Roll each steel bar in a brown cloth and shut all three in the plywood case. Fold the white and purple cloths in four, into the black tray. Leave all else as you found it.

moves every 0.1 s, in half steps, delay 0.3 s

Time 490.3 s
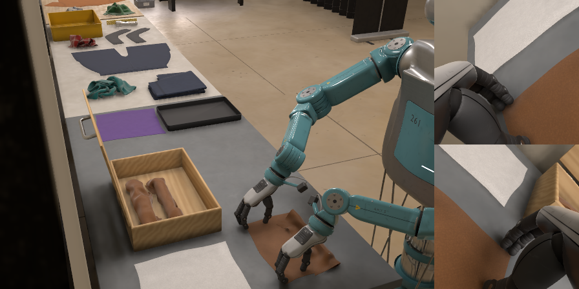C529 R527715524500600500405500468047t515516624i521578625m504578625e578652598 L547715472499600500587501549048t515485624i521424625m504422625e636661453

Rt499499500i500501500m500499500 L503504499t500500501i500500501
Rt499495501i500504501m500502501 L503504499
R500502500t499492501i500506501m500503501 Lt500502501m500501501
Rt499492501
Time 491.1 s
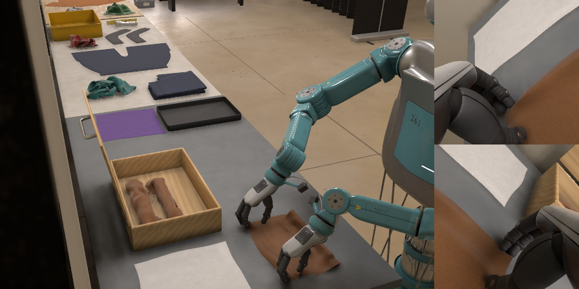C529 R527715524500600500405500468040t515520624i521574625m504575625e578652598 L548715473499600500587501549030t516474624i521430625m504428625e636661453

Rt501508499i500495500m500499500 Lt499506500i500496500
Rt501510498i500495499m500498499 Lt500505501
Rt500507499m500498500 Lt500504501i500497501m500498501
Rt500503500i500498500m500498500 Lt500501501
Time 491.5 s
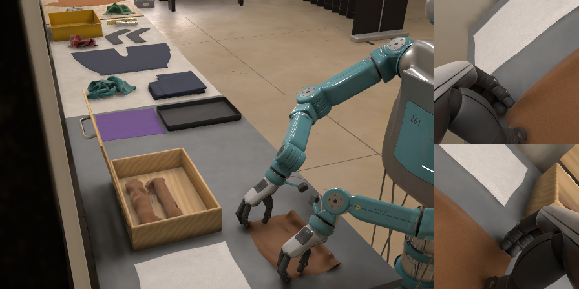C529 R528715524500600500405500468040t515520625i521574625m504574625e578652598 L548715473499600500587501549033t515476624i521429625m504428625e636661453

R500502500t500500501 L503504499t500496500i500502500m500501500
Lt501491499i500506499m500503500
Rm500499500 L503506499
Lt500493498i500505499m500503499
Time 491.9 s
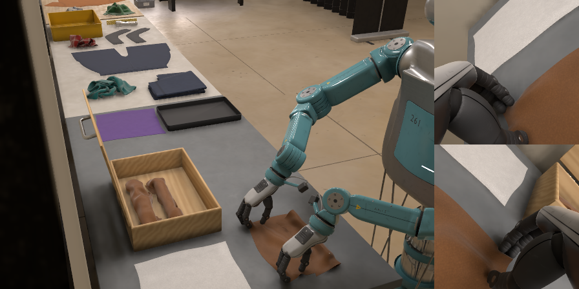C529 R528715524500600500405500468029t516527623i521570624m504572625e578652599 L548715473499600500587501549038t515479624i521426626m504426625e636661453

R502502501t500498500 L502504501t500497500m500502500
Rt500497500m500498500 L502504501t500498500m500502500
R502502501 Lt500497500i500502500m500502500
R502502501t499497501 L502504501
